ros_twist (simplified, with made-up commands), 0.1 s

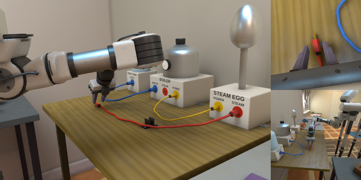R 552 385 38, -11 56 -82, 98 19 -1, 34. Base. Camera 301 -708 345, 36 90 -24, 92 -38 -5

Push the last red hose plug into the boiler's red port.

twist: {linear: {x: -0.004, y: 0.003, z: -0.063}, angular: {x: 0.00, y: 0.00, z: 0.00}}
gripper: {position: 0.034}
cmd_vel: {linear: {x: 0.000, y: 0.000}, angular: {z: 0.00}}
